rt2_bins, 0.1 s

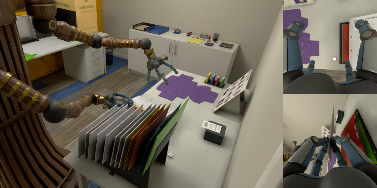R 584 348 148, 98 21 1, -10 52 -85, 3, tips 0 -11 178, 12 1 178, 2 11 178, -11 -1 177. L 721 610 237, 54 0 -84, 44 -86 28, 195, tips 0 110 179, 110 0 179, 0 -110 179, -110 0 179. Base. Camera 988 -654 896, -27 81 -53, 93 35 6

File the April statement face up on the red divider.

0 128 128 127 128 128 128 255 128 128 128 128 128 128 128 128 128 128 128 128 128 128 128 128 128 128 0 128 128 128 128 128 128 128 128 128 128 128 128 128 128 128
